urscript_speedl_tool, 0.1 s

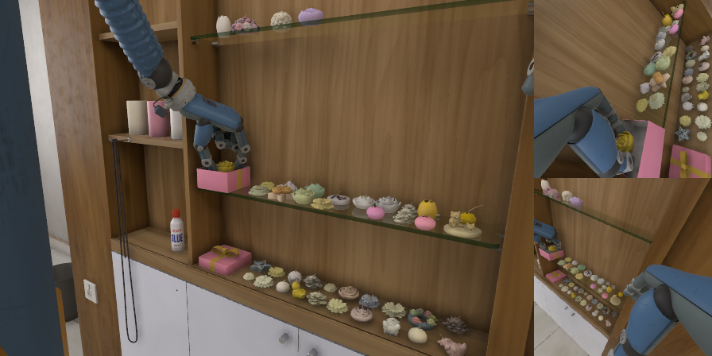R 341 -22 411, -24 97 9, 34 0 94, 154, tips 26 -17 196, 37 167 198, 7 168 200, -22 168 194. L -123 189 1034, 2 92 38, -97 12 -23, 27, tips 27 -39 198, 27 -114 199, 11 -72 101, -19 -68 90. Camera 509, 0 22 98, 100 0 0

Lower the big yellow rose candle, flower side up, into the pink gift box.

speedl(in_tool([0.000, 0.000, 0.000, 0.00, 0.00, 0.00]), a=5) # right
rq_move(0) # right
set_thumb([0.000, 0.000, 0.000]) # right
set_index([0.000, 0.000, 0.000]) # right
set_middle([0.000, 0.000, 0.000]) # right
set_ring([0.000, 0.000, 0.000]) # right
speedl(in_tool([0.018, 0.007, 0.026, 0.00, 0.00, 0.00]), a=5) # left
rq_move(234) # left
set_thumb([0.000, 0.000, 0.000]) # left
set_index([0.000, 0.000, 0.000]) # left
set_middle([0.000, 0.000, 0.000]) # left
set_ring([0.000, 0.000, 0.000]) # left
